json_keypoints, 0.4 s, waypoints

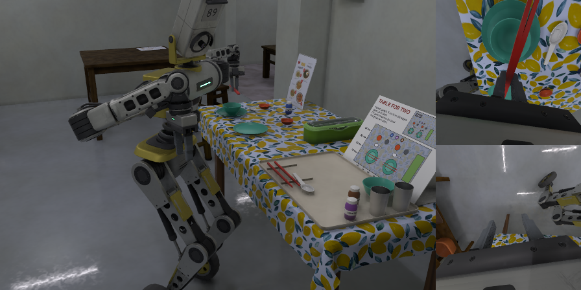R 270 -400 247, 8 -5 -100, -84 53 -9, 56. L -87 663 154, 16 -19 -97, 78 63 0, 13. Base. Camera 879 -1318 714, -44 82 -37, 88 47 -1
{"right": {"points": [260.5, -394.4, 366.7, 302.6, -420.2, 250.9, 238.1, -379.9, 243.6]}, "left": {"points": [-106.1, 685.9, 270.5, -74.3, 673.3, 154.4, -99.7, 652.8, 154.2]}, "base": [0.0, 0.0, 0.000]}

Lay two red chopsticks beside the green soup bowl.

{"right": {"points": [260.3, -394.5, 366.2, 302.4, -420.4, 250.3, 237.9, -380.2, 243.1]}, "left": {"points": [-128.9, 700.8, 204.4, -101.3, 687.8, 87.9, -115.5, 673.6, 87.9]}}
